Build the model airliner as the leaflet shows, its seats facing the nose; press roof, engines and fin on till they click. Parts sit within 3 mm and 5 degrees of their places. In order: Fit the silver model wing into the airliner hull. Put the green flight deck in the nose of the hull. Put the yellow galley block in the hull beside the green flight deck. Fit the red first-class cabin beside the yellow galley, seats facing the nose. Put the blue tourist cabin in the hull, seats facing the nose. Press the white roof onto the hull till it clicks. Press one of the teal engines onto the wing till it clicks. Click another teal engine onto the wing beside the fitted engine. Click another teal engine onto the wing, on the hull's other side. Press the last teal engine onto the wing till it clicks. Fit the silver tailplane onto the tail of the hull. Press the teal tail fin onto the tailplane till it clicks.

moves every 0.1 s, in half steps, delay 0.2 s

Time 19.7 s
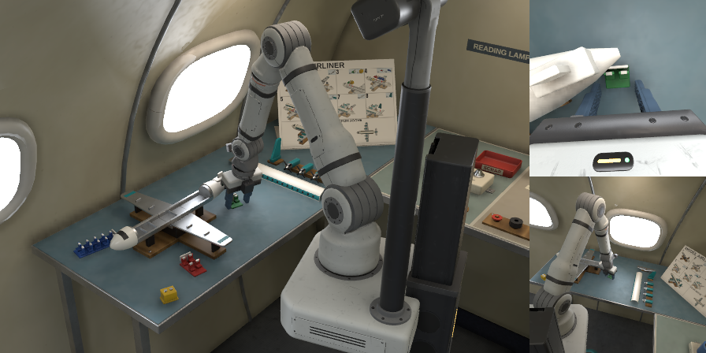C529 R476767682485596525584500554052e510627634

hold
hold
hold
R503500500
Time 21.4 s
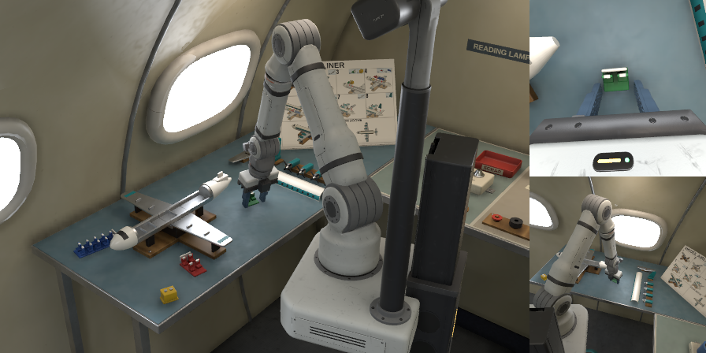C529 R488768686486596524585499553050e516626637

R493494511480500488500
R492492515472500482500
R491490518472500482500
R493490514479500484500
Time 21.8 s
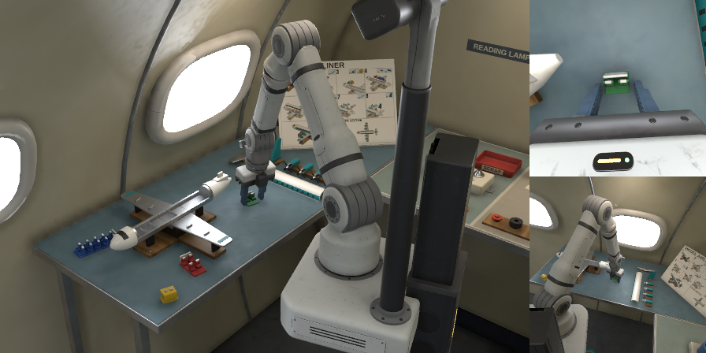C529 R487767688493599511584500554050e515628639

R496494508487500490500
hold
R500500500
hold
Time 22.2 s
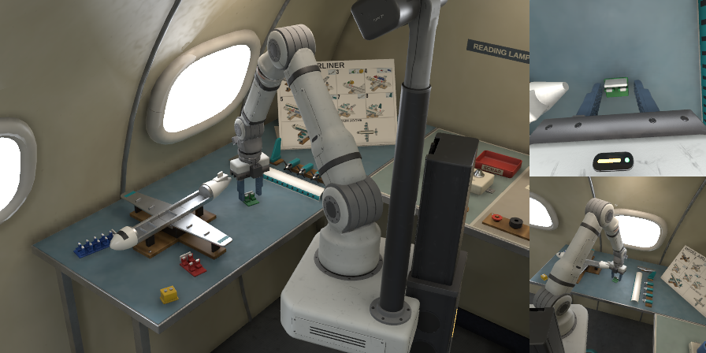C529 R486765690500600500584500554050e514631641

hold
R500500500500500500476
hold
hold
hold
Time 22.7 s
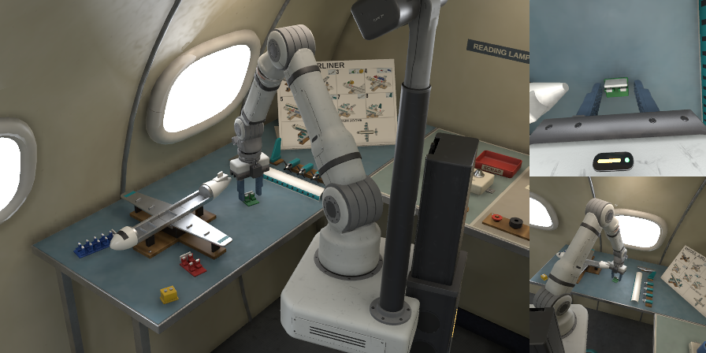C529 R486765690500600500584500554049e514631641

hold
hold
R500494500
R500480500
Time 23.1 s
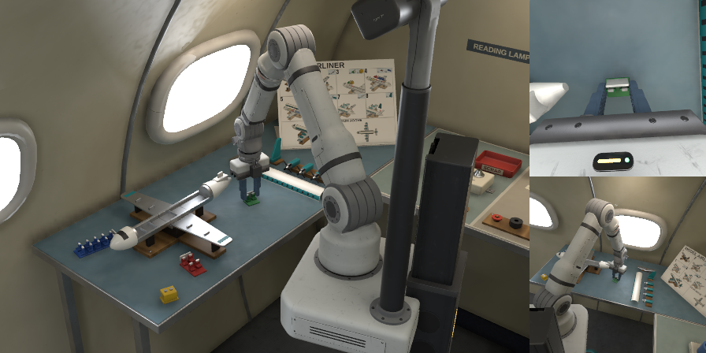C529 R486765690500600500584500554035e514631641

R499458498
R496430495500502500500
R486408486500508500500
R470392471500516500500
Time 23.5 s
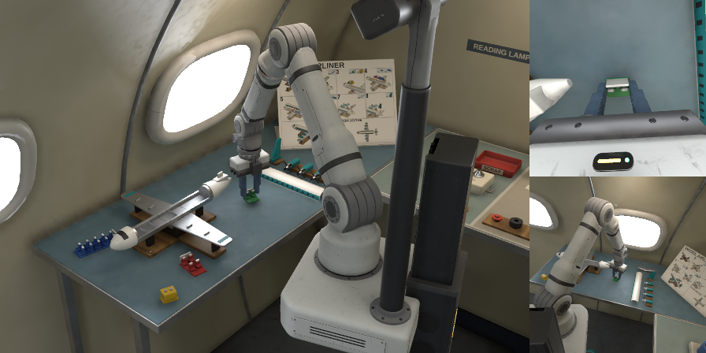C529 R486760690500600500584500554035e516627637

R451392452500524500500
R433404436500534500500
R418426425500542500500
R408450416498548501500
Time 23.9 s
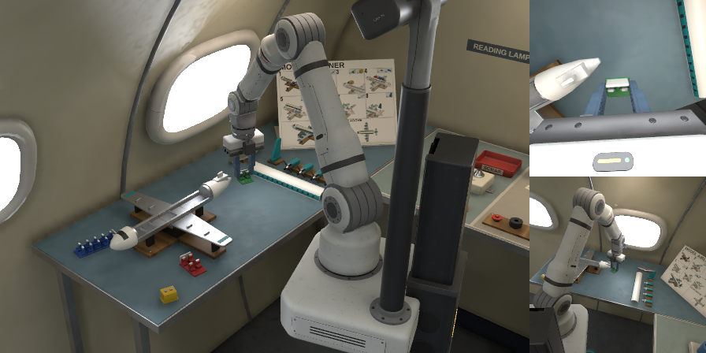C529 R479739683500600501590500543035e518617622

R403468410498550501500
R400482407498550501500
R399494405498550501500
R399504405498552501500
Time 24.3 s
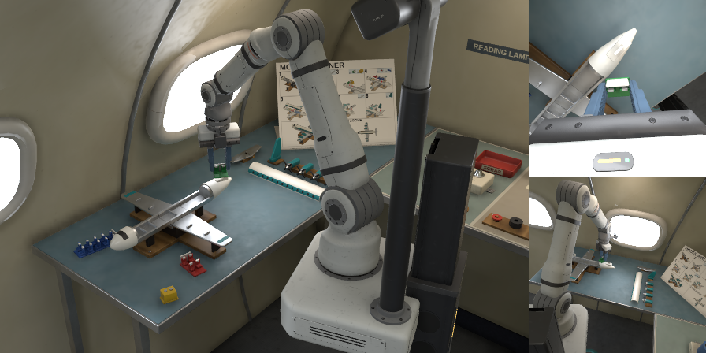C529 R460729666501600501599499511035e514614612

R400512407498552501500
R400520407498552501500
R400526407498552501500
R401532408498550501500
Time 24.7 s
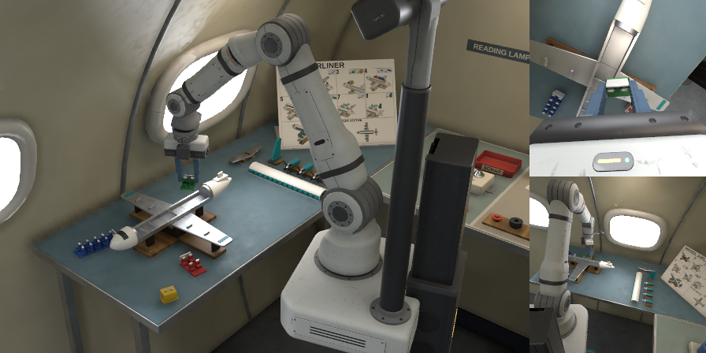C529 R440730647501600500597499476035e504617606

R406536414498548501500
R418542425500542500500
R439544444501532502500
R467544470500516503500
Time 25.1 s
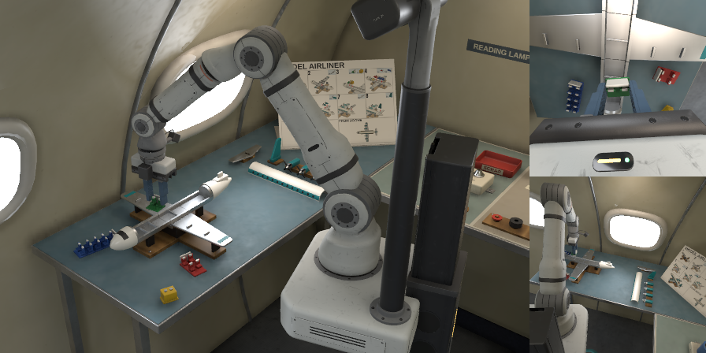C529 R421736629501600500583499445035e491623601

R491536492
R500520503
R501508502500500500500
hold
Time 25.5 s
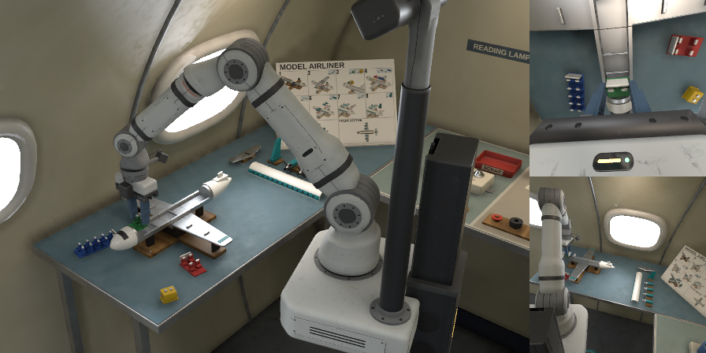C529 R415744623500600500577500436035e486627601

hold
R499504498
R496508495500498500500
R496514495
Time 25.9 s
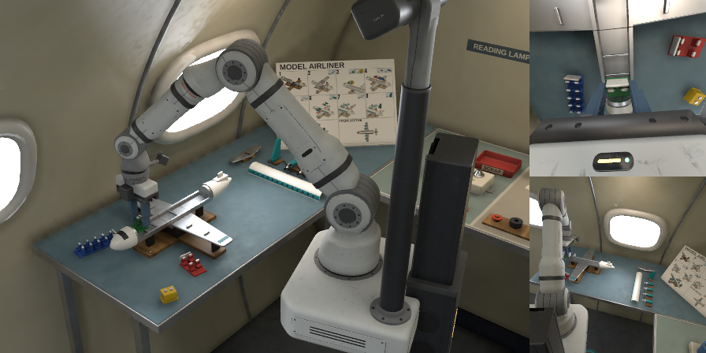C529 R415744623500600500577500436035e485627601

R499518498
R502520499
R502518499
R500510500
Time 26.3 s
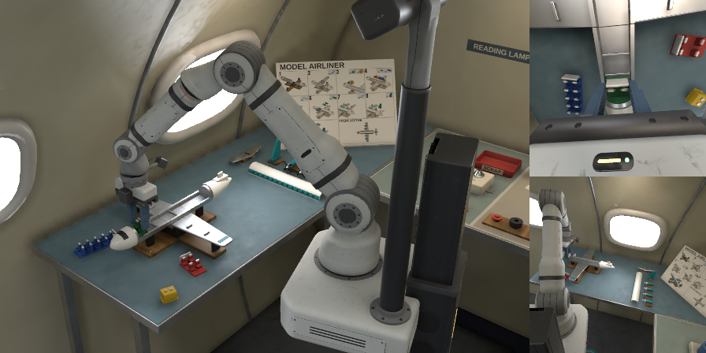C529 R414747623500600500578500437035e483629601

hold
hold
hold
R500500500500500500513
